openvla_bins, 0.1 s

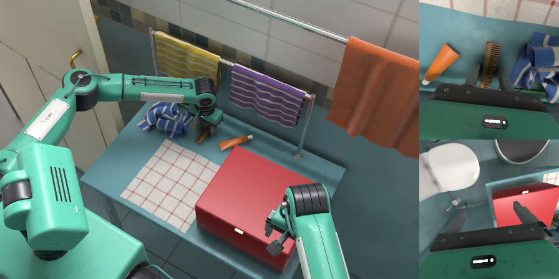R 190 241 1074, 1 57 82, -85 -43 31, 110. L -10 -36 1631, 3 54 84, -84 -45 32, 44. Base. Camera 1328, -1 -57 -82

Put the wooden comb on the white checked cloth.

128 128 128 128 128 128 255 128 128 128 128 128 128 93 128 128 128
